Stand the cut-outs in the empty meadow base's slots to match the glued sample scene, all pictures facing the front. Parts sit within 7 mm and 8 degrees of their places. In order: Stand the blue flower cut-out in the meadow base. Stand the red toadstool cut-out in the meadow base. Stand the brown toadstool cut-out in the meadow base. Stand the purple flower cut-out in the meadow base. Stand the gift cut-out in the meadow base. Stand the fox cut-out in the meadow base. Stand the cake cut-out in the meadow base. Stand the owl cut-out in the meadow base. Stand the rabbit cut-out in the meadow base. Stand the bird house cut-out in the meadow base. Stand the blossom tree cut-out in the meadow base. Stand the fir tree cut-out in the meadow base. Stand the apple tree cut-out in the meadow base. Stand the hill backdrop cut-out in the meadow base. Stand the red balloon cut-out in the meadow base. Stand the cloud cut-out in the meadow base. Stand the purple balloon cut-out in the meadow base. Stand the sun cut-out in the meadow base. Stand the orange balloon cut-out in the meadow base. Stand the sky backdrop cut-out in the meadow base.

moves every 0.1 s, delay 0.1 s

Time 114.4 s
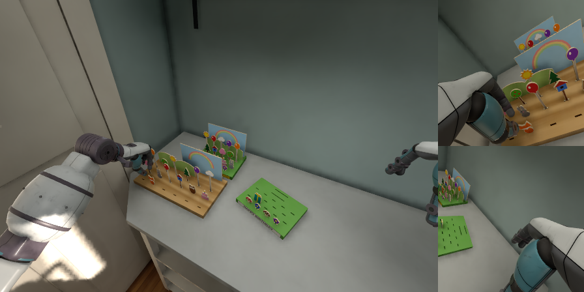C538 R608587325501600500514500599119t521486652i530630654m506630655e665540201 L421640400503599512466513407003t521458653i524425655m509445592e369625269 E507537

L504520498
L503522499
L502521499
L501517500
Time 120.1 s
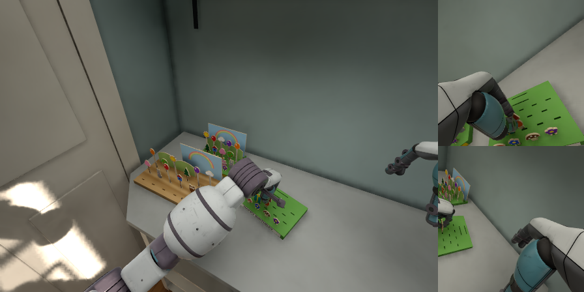C538 R608587325501600500514500599119t521486652i530630654m506630655e665540200 L539647368507599509441511420000t521452653i525434655m509445579e431641287 E507537

hold
L500501500
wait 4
L500501501
L501503501
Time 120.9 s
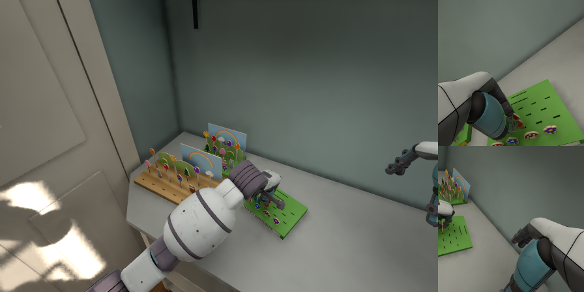C538 R608587325501600500514500599119t521486652i530630654m506630655e665540201 L539649368506599509441511420000t521452653i525434655m509445579e431642286 E507537

L501503501
L501504500
L500505499500499500500
L500507499
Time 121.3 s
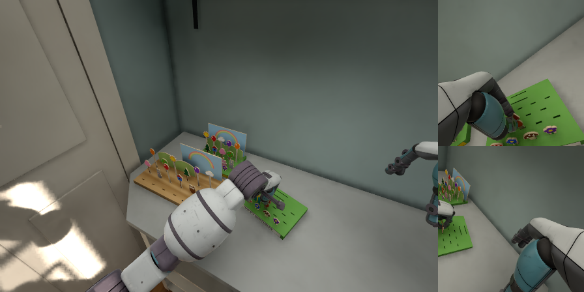C538 R608587325501600500514500599119t521486652i530630654m506630655e665540201 L540650368506599509441511420000t521452653i525434655m509445579e431642286 E507537

L500506500
L500505500
L500503500
L500502500
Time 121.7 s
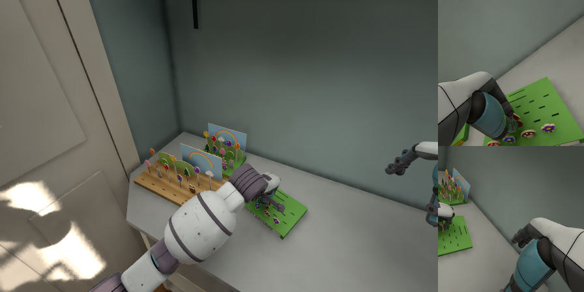C538 R608587325501600500514500599119t521486652i530630654m506630655e665540201 L540652368506599509442511419000t521452653i525434655m509445579e431643285 E507537

hold
hold
hold
Lt502493498i501506498
Lt500499500i500501500
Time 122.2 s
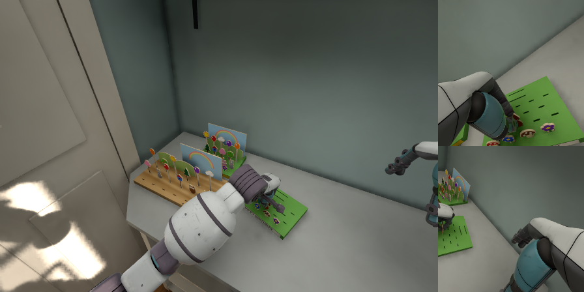C538 R608587325501600500514500599119t521486652i530630654m506630655e665540201 L540653368506599509442511419000t521452653i525434655m509445579e431643285 E507537

Lt500501500i500499500
hold
Lt500501500i500499500
Lt500501500i500499500
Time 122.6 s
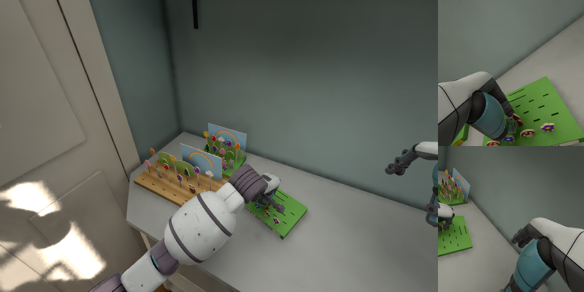C538 R608587325501600500514500599119t521486652i530630654m506630655e665540201 L540653368506599509442511419000t521454653i525433655m509445579e431643285 E507537

Lt500505500i499496500
Lt500506500i499492499m500501506
Li499494500m500501505
Lt500501500m500501509
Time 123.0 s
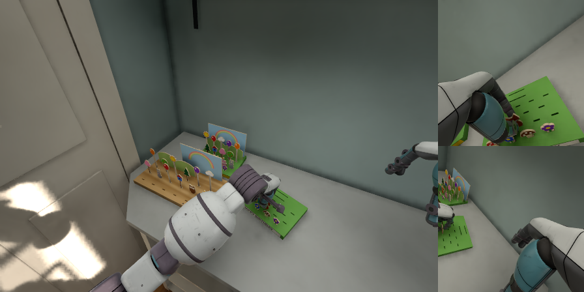C538 R608587325501600500514500599119t521486652i530630654m506630655e665540201 L540653368506599509442511419002t521458653i524428655m509446582e431643285 E507537

Lm500500506
Lm500500506
hold
Lm500500503
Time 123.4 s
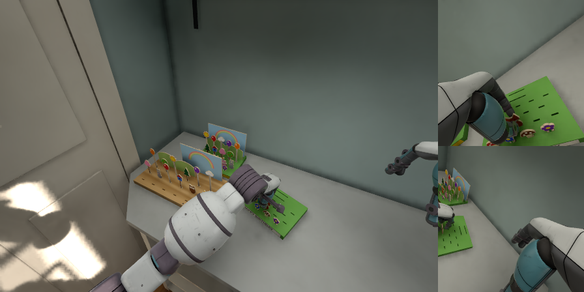C538 R608587325501600500514500599119t521486652i530630654m506630655e665540201 L540653368506599509442511419003t521459653i524425655m509446590e431643285 E507537

L500497500
L500491500
L498485500
L492480501500499500500
